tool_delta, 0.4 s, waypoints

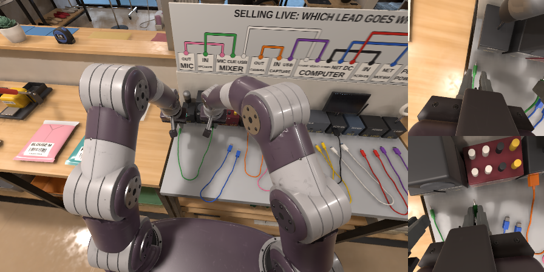R 38 578 512, 3 94 34, 100 0 -10, 10. L -111 592 525, 3 94 34, 99 0 -10, 20. Base. Camera 653, 0 79 61, 100 0 0

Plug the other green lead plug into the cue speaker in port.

R500502500500500500490 L488499543501500495500 B500500500
